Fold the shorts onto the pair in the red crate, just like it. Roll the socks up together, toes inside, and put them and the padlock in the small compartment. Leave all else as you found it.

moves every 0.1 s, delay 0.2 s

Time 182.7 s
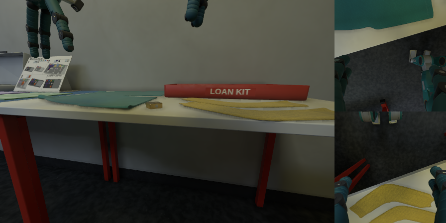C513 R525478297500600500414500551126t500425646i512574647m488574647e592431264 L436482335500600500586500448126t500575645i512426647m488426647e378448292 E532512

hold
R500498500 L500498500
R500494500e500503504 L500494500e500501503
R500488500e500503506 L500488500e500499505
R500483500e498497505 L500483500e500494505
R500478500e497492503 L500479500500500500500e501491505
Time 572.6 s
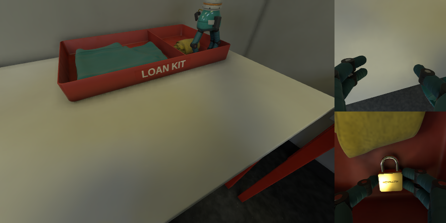C545 R535559389500600500588500548040t500472646i512528647m488528646e569461334 L406516255496598517598500518078t500548646i512453647m488453647e390480176 E460545

R500499501t500497500i500504500m500502500
R500495501t500496500i500504500m500504500
R500489500t500496500m500503500
R501481499i500503500m500504500e504484498
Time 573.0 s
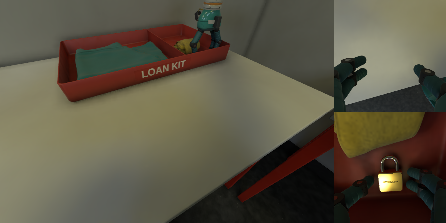C545 R535559389500600500588500548053t500465646i512536647m488534646e569462334 L406516255496598517598501518078t500548646i512453647m488453647e390480176 E460545

R500475499t500497500m500503500
R500470499503500501500t500496500i500504500m500505500
R500467499506500503500t500497500m500503500
R501466498509500505500t500493500i500507500m500507500
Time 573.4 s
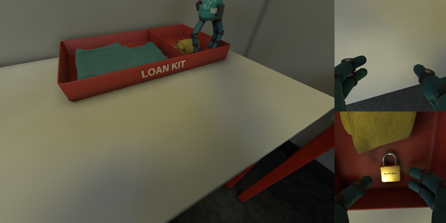C545 R535550389500600500588500548061t500460646i512538647m488538646e571456333 L406516255496598517598501518078t500548646i512453647m488453647e390480176 E460545

R501467496512500506500t500497500i500503500m500503500
R501470495512500507500t500493500i500507500m500507500
R500472494510500506500t500497500i500503500m500503500
R500478495508500505500t500494500i500506500m500506500e519486488
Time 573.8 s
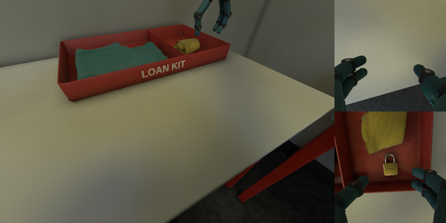C545 R535535388492598516588500548071t500455646i512544647m488543647e583445329 L406516255496598517598500518078t500548646i512453647m488453647e390480176 E460545

R500485497506500503500e514492491
R500492498503500502500e509498495
hold
hold
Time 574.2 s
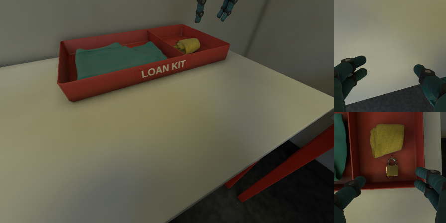C545 R535526386485595527588500548083t500449646i512549647m488549647e592439324 L406516255496598517598500518078t500548646i512453647m488453647e390480176 E460545

hold
hold
R498498496502500501500t500499500i500501500m500502500
R495495491504501502500t500497500i500503500m500503500
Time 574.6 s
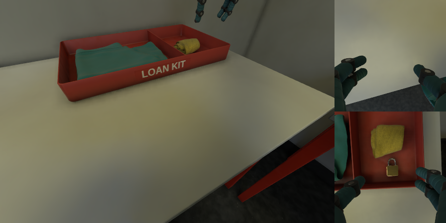C545 R535526386485595527588501548084t500449646i512550647m488550647e593439323 L406516255496598517598500518078t500548646i512453647m488453647e390480176 E460545

R492492485506501503500
R490489481507500504500t500497500i500504500m500503500
R488488478509500505500t500497500m500503500
R486487476510500505500t500497500i500503500m500503500
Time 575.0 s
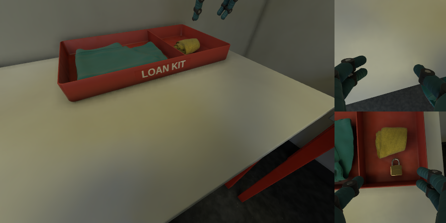C545 R533524381482592533588500547089t500446646i512552647m488552647e597438321 L406516255496598517598501518078t500548646i512453647m488453647e390480176 E460545

R486486474510500505500t500497500i500503500m500504500
R487486475510500505500t500497500i500503500
R487487475510500506500t500496500i500504500m500504500
R487488477509500505500
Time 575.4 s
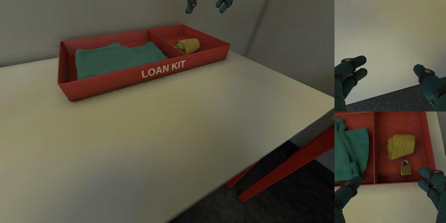C545 R527517371475585547588500547096t500443646i512556647m488556647e604438316 L406516255496598517598500518078t500548646i512453647m488453647e390480176 E460545

R492493486505500503500
Re505505500
R500500500
Re504506501
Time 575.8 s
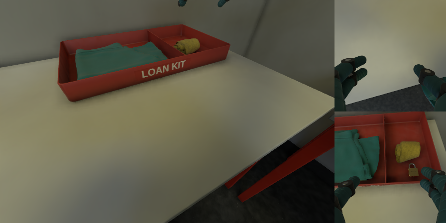C545 R522513363470578555588501548102t500440646i512559647m488559647e608439314 L406516255496598517598500518078t500548646i512453647m488453647e390480176 E460545

hold
R501501500
Re503505501
hold
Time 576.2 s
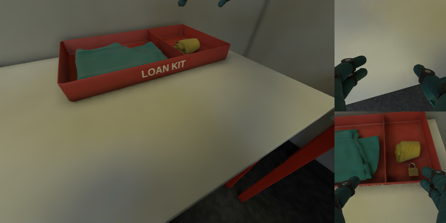C545 R523513363470578555588501548103t500439646i512559647m488559647e609442314 L406516255496598517598501518078t500548646i512453647m488453647e390480176 E460545

Re502507501
hold
hold
Re502504500
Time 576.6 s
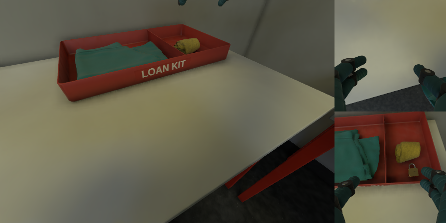C545 R523513363470578555588501548103t500439646i512559647m488559647e610444314 L406516255496598517598501518078t500548646i512453647m488453647e390480176 E460545

hold
Re501508501
hold
Re501508500
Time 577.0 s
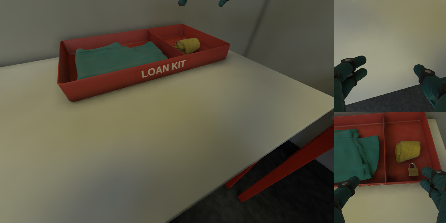C545 R523513363470578555588501548103t500439646i512559647m488559647e610445314 L406516255496598517598501518078t500548646i512453647m488453647e390480176 E460545

R499499500501500500500
Re502509500
Re504511501
Re504512501
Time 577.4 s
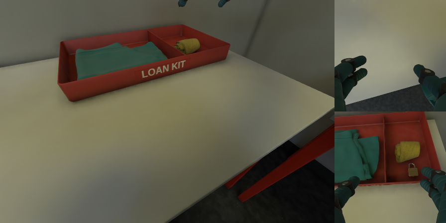C545 R523513363470578555588500548103t500439646i512559647m488559647e611449314 L406516255496598517598500518078t500548646i512453647m488453647e390480176 E460545

Re502513502
Re503514501
R500500500500499500500e502518501
R500500500e502521501
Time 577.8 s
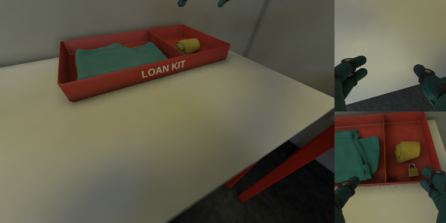C545 R523513363470578555588501547103t500439646i512559647m488559647e612454315 L406516255496598517598500518078t500548646i512453647m488453647e390480175 E460545

Re502526501
Re501530501
Re499536501
Re498538500
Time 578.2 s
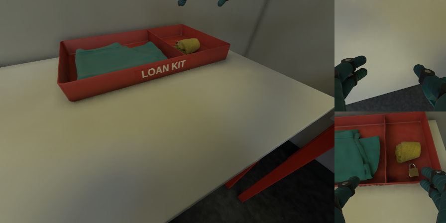C545 R523513363469578555588501548103t500439646i512559647m488559647e613463315 L406516255496598518598501518078t500548646i512453647m488453647e390480176 E460545

Re496539499
Rt500499500m500501500e491542499
R496497493503500501500t500498500i500502500m500502500e492532499
R491491483507500503500t500499500i500501500m500501500e496517498
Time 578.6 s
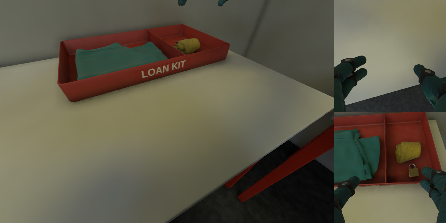C545 R523513363469578555588501548103t500439646i512559647m488559647e613479315 L406516255496598517598501518078t500548646i512453647m488453647e390480176 E460545

R488488477509501504500t500497500i500504500m500503500e498507500
R488488477509501505500t500499500i500501499m500501500
R490492482507500504500t500497500i500503499m500503500
R492493487505499503500
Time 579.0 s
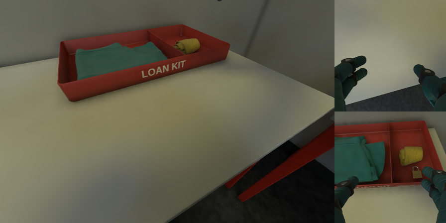C545 R519509356466570563588500548108t500437646i512562647m488561647e611488314 L406516255496598518598501518078t500548646i512453647m488453647e390480176 E460545

R495496492503500502500
hold
hold
hold
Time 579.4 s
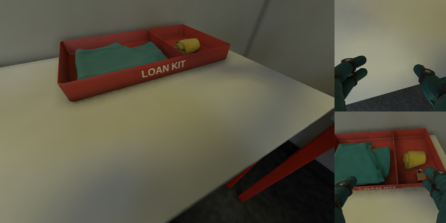C545 R516506351463564567588501548112t500434646i512563646m488563647e609490315 L406516255496598517598501518078t500548646i512453647m488453647e390480176 E460545

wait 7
R500499500
hold
R500500500
hold
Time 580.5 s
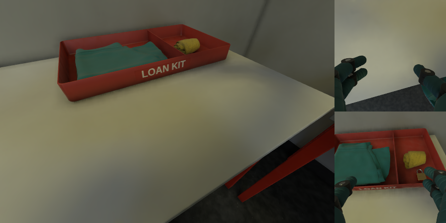C545 R516506351463564567588501548112t500434646i512563646m488564647e609490315 L406516255496598517598501518078t500548646i512453647m488453647e390480176 E460545

hold
hold
hold
hold
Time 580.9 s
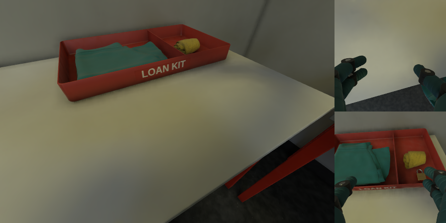C545 R516506351463564567588501548112t500434646i512563646m488564647e609490315 L406516255496598517598501518078t500548646i512453647m488453647e390480176 E460545

done
